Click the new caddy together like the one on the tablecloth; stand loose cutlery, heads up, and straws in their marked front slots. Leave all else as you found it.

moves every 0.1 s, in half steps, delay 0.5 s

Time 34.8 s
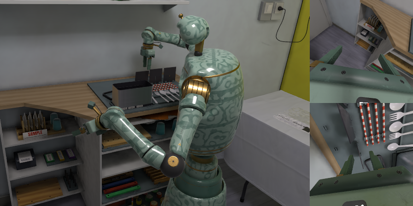C525 R497663733501600500547499411047e568619740 L434672550436556553564500577110e525669485

R500536500
R500518500
hold
hold
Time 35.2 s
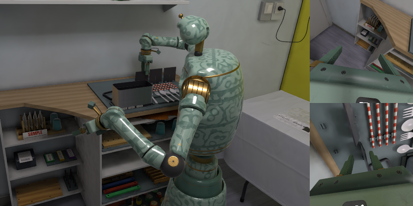C525 R496676736501600500547499412047e568621740 L434672550436556553564500577110e525669485

R502498500500500500460
R502498500500500500460
R500498500500500500467
hold
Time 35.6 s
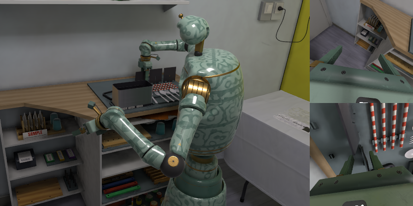C525 R496683736501600500547499411047e567621740 L434672550436556553564500577110e525669485

R500496500
R500482500
R500466500500498500500
R499454494500494500500
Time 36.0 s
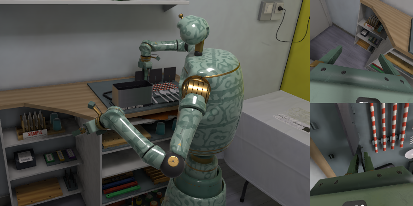C525 R496683736501600500546499411003e567622740 L434672550436556553564500577110e525669485

R497450486500488500500
R495456474500480500500
R493462465500474500500e488484500
R490464461500468500500e484482499
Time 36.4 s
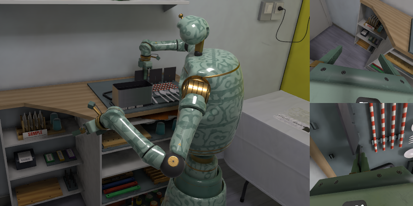C525 R496681736501600499547499412002e568621740 L434672550436556553564500577110e525669485

R490464459500464500500e482484499
R490464457500464500500e481484498 Le500500498
R490462457500466500500e481484496
R492462457500466500500e478482494
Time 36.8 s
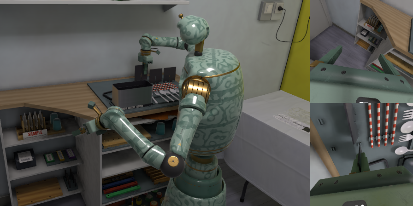C525 R495671732501600500557499418002e566619740 L434672550436556553564500577110e526669485

R492462457500464500500e481478496
R490462457500464500500
R490462457500466500500
R487464456498464502500
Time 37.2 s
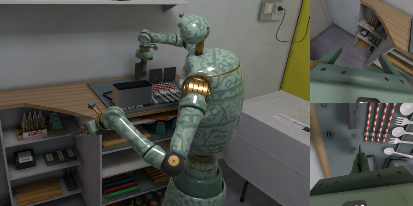C525 R493663723501600500576500436002e562615740 L433673550436556553564500577110e526669484

R484470450498464500500
R479476443500466500500
R471480436500466500500
R466488429500464500500
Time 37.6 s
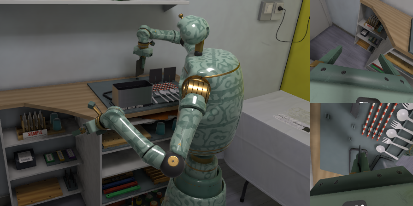C525 R490655713501600501591500458002e556610739 L434672550436556553564500577110e525669484

R461494424500464500500
R458498420498464500500
R455498417498466502500
R455498417500466502500
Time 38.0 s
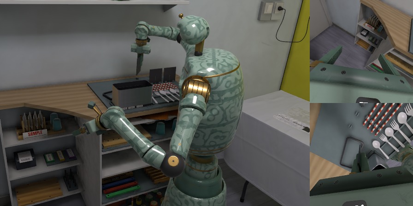C525 R486649702500600500599500484002e547604735 L434672550436556553564500577110e525669484

R455498417500464500500
R456500421498466500500
R460500430498470502500
R470498449498478502500
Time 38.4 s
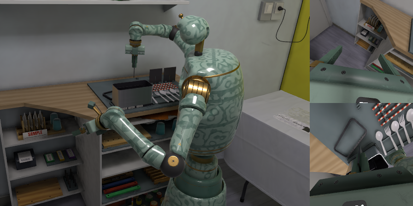C525 R478647687501600500600499509002e536601730 L434673550436556553564500577110e525669484

R481498465500486500500
R493500483500492500500
hold
hold
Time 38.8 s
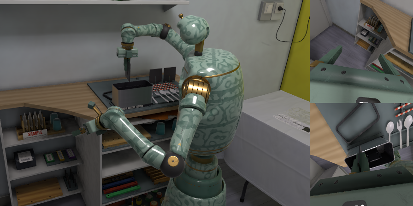C525 R468647667501600500593499537002e518597716 L433673550436556553564500577110e525669484

hold
R500498500
hold
hold
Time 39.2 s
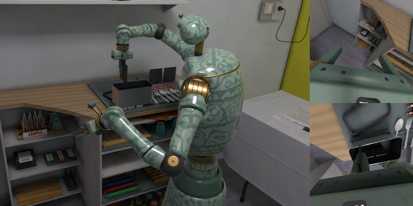C525 R464648660500600500589499546002e514597713 L433673550436556553564500577110e525669484

hold
hold
hold
hold
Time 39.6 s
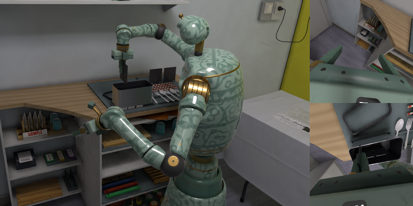C525 R464647660500600500589500546002e514597713 L434673550436556553564500577110e525669484

R502498502
hold
R502498500
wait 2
R501500496500494500500
R502502489500488500500
R503502485500484500500
R503502483500482498500
R503508483500484498500
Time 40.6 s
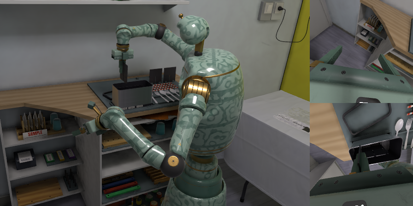C525 R464647661500600500589500546002e514596713 L434673550436556553564500577110e525669484

R502514487500488500500
R501520494498492500500
R502526500
R505528503500496500500
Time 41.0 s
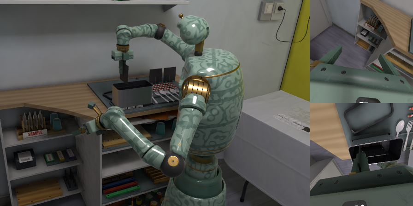C525 R464648658501600500584500555002e513596711 L434673550436556553564500577110e525669484

R507524503500496500500
R507522503500496500500
R509524504502496500500
R507526503
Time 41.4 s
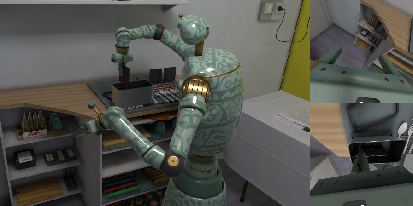C525 R465652656501600499579499561002e512599711 L434672550436556553564500577110e525669484

R507530503
R507526505502500498500
R504518501500504498500
R500510500500508500500
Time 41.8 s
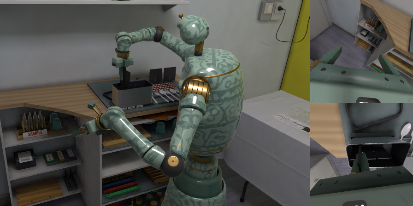C525 R465657656501600499578500563002e512601712 L434673550436556553564500577110e525669484

R500506500500510500500
R500504500500510500500
R500504500500510500500
R500504498500510500500
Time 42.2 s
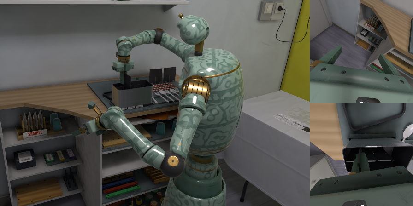C525 R467663657501600500577499563002e512604713 L434673550436556553564500577110e525669484

R498504498500510500500
R500506500500510500500
R500508500500510500500
R500508500500510502500
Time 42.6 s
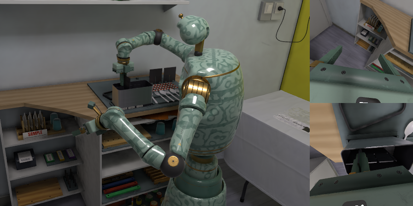C525 R466665657501600500582499558002e511605713 L434672550436556553564500577110e525669484

R502506500500508502500
R502502500500506500500
hold
hold
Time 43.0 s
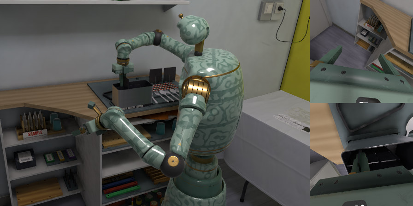C525 R466666657502600500586499551002e511607713 L434673550436556553564500577110e525669484

R500510500
R500520500
R500526500
R500526500
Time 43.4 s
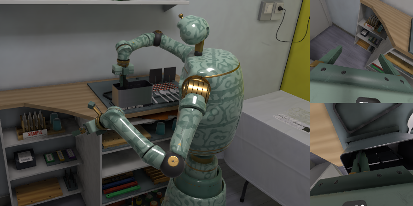C525 R466667657501600500589499546002e511607713 L434672550436556553564500577110e525669484

R500524500
R500522498
R500520500
R500520500
